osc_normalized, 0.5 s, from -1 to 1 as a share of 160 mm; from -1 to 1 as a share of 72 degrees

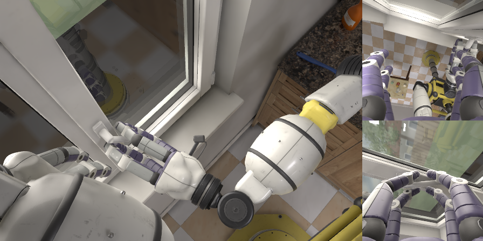R 670 366 1460, 92 39 -2, 11 -31 -95, 18, tips 29 -20 234, 29 24 235, -29 21 235, -29 -21 235. L 550 548 1609, 0 0 -100, 42 -91 0, 202, tips 29 117 235, 29 -117 234, -29 -117 234, -29 117 234. Camera 349 366 2254, 32 -18 -93, -57 -82 -3

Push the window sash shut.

[-0.014, 0.143, 0.003, 0.246, 0.117, 0.029, 0.99, 0.000, 0.000, 0.000, 0.000, -0.016, -0.006, 0.000, 0.000, 0.000, 0.000, 0.000, 0.000, 0.001, -0.001, 0.000, 0.000, 0.000, 0.000, -1.00, 0.000, 0.000, 0.000, 0.000, 0.000, 0.000, 0.000, 0.000, 0.000, 0.000, 0.000, 0.000]
